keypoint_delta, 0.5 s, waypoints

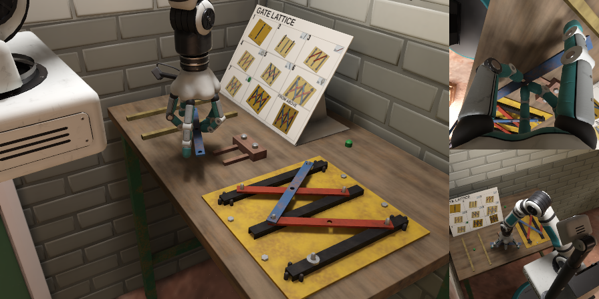R -62 442 817, 0 100 1, 99 0 13, 16, tips 0 -16 133, 94 -30 144, 7 14 132, -8 14 132, -90 -29 145. Base. Camera 512, 0 52 86, 100 0 0

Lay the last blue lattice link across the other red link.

R588499409516500506487500493t500513489i500500500m502488494r499489494l500500500
